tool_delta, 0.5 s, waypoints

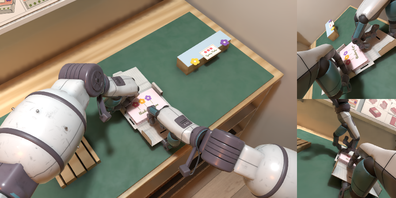R 9 750 359, -39 90 20, -46 -38 80, 26, tips 24 26 133, 25 90 135, 9 54 93. L -106 731 442, -17 98 5, -77 -10 -63, 0, tips 24 -44 133, 27 -68 136, 9 -55 79. Base. Camera 1579, -2 84 54, 100 2 0

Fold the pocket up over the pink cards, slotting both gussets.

R501500504504499500500t501500499i500500500m500500500 L504501529516501498501t501488494i502512493m500500500 B500500500
